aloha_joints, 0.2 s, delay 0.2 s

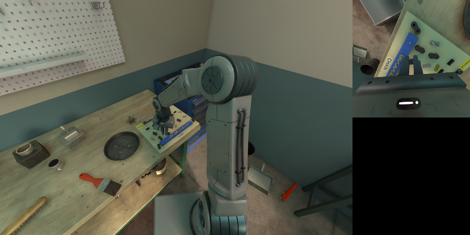R joints 6 25 32 115 -18 45 54, 476 156 66, 0 0 -100, 31 95 0, 10. Torso joints 527. Base. Camera 5 141 643, 71 -8 -70, -11 -99 0
[0.097, 0.428, 0.551, 2.005, -0.309, 0.785, 0.946, 0.09, 0.527, 0.000, 0.000, 0.000]

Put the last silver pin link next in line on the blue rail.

[0.140, 0.509, 0.724, 1.959, -0.447, 0.834, 0.497, 0.09, 0.528, 0.000, 0.000, 0.000]
